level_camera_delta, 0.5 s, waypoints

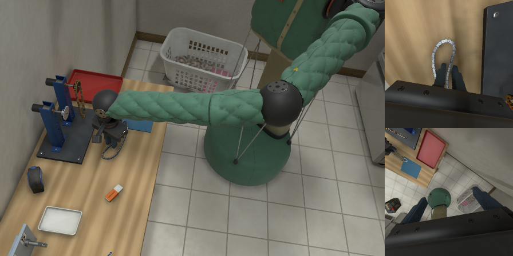R -194 588 1111, 0 100 0, -62 0 78, 110. L -157 1020 680, 0 100 0, -86 0 50, 15. Camera 1032, 10 79 60, 99 -12 0

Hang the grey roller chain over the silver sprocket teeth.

R499500500 L500500500502500503485
